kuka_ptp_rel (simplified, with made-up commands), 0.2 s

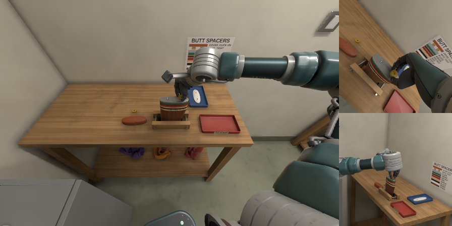R joints 124 64 -120 123 -113 64 -114, 520 -196 1001, 2 0 -100, 100 -2 2, 18, tips 13 31 123, 23 63 125, 6 64 125, -10 43 56, -22 42 51. Torso joints 646. Base. Head -18 48. Camera 136 -20 1366, 63 -20 -75, -30 -95 0

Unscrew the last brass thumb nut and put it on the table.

PTP_REL {A1 -0.74, A2 3.41, A3 0.87, A4 -2.55, A5 8.46, A6 -7.68, A7 -22.27}
GRIP(2.6)
SET_middle({middle_x 0.0, middle_y -1.0, middle_z 0.0})
